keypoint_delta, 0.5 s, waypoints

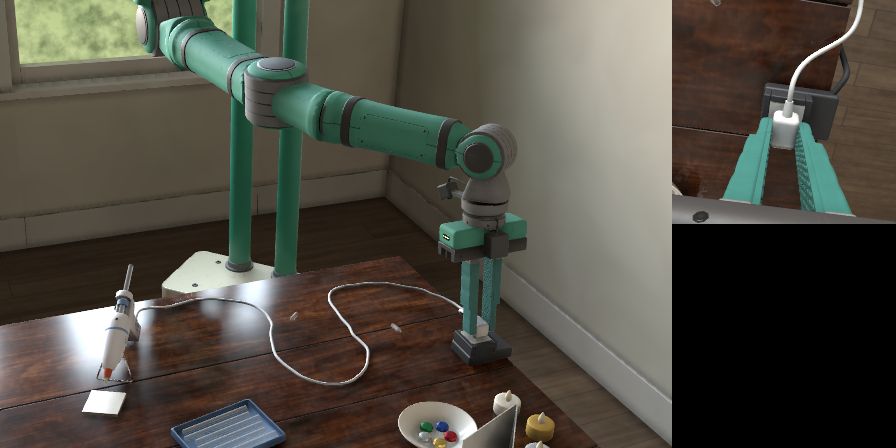R 272 788 1262, 7 99 -14, 91 0 43, 23. Camera 1758, 3 45 89, 100 -6 0

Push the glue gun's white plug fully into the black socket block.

R500522500521499510480499491
